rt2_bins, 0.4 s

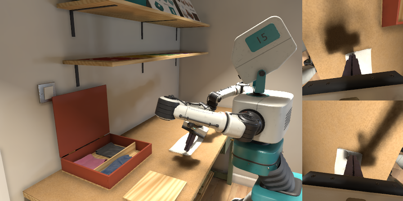R 419 -127 38, 29 14 -95, -94 -16 -31, 2. L 371 112 37, 32 -3 -95, 94 16 31, 2. Base. Camera -179 1092 596, 62 -75 -25, -77 -63 -1

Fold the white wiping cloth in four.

0 126 128 123 128 128 128 247 126 128 123 128 128 128 248 128 128 128
